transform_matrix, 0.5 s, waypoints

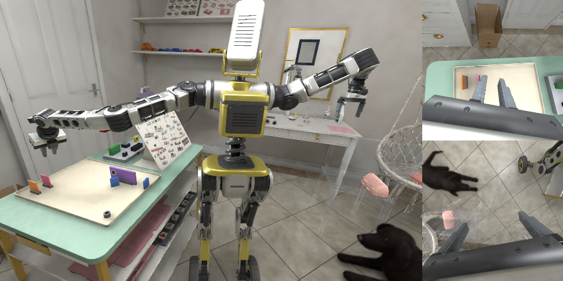R 192 -650 338, 0 0 -100, 0 100 0, 110. L -3 835 164, 31 42 -85, 80 -60 0, 24. Base. Camera -798 163 560, 93 -6 -37, -5 -100 4
right matrix: -1.000 0.000 0.000 0.192 0.000 1.000 0.000 -0.650 0.000 0.000 -1.000 0.338; gripper: 0.110
left matrix: 0.511 0.800 0.314 -0.003 0.682 -0.600 0.418 0.835 0.523 0.001 -0.852 0.164; gripper: 0.024
base: 0.000 0.000 0.000

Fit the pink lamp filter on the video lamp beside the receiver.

right matrix: -1.000 0.000 0.000 0.192 0.000 1.000 0.000 -0.649 0.000 0.000 -1.000 0.338
left matrix: 0.286 0.936 0.203 -0.036 0.758 -0.351 0.549 0.852 0.586 -0.003 -0.811 0.099
